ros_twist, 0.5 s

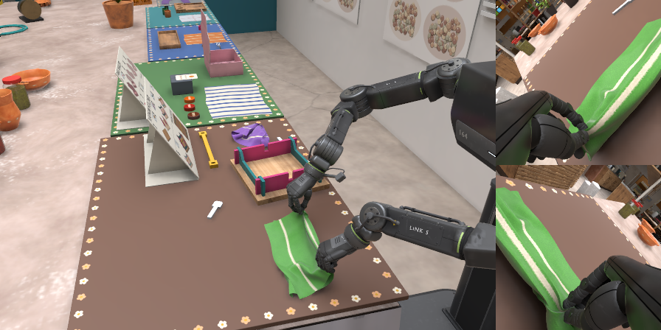R 573 -132 63, 2 0 -100, 97 25 2, 0, tips 12 30 105, 20 38 104, 5 39 106, -8 36 47, -18 35 43. L 575 113 62, 1 0 -100, -96 26 -1, 0, tips 16 -45 101, 20 -55 105, 4 -31 100, -9 -36 47, -18 -35 43. Base. Camera 929 833 851, -17 -84 -52, -98 22 -2

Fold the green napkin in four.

right_twist: {linear: {x: -0.115, y: 0.000, z: -0.065}, angular: {x: -0.01, y: 0.00, z: 0.00}}
right_gripper: {position: 0.001}
right_thumb: {thumb_x: 0.000, thumb_y: 0.000, thumb_z: 0.000}
right_index: {index_x: 0.000, index_y: 0.000, index_z: 0.000}
right_middle: {middle_x: 0.000, middle_y: 0.000, middle_z: 0.000}
right_ring: {ring_x: 0.000, ring_y: 0.000, ring_z: 0.000}
right_little: {little_x: 0.000, little_y: 0.000, little_z: 0.000}
left_twist: {linear: {x: -0.117, y: 0.001, z: -0.065}, angular: {x: 0.00, y: 0.00, z: 0.00}}
left_gripper: {position: 0.000}
left_thumb: {thumb_x: 0.000, thumb_y: 0.000, thumb_z: 0.000}
left_index: {index_x: 0.000, index_y: 0.000, index_z: 0.000}
left_middle: {middle_x: 0.000, middle_y: 0.000, middle_z: 0.000}
left_ring: {ring_x: 0.000, ring_y: 0.000, ring_z: 0.000}
left_little: {little_x: 0.000, little_y: 0.000, little_z: 0.000}
cmd_vel: {linear: {x: 0.000, y: 0.000}, angular: {z: 0.000}}
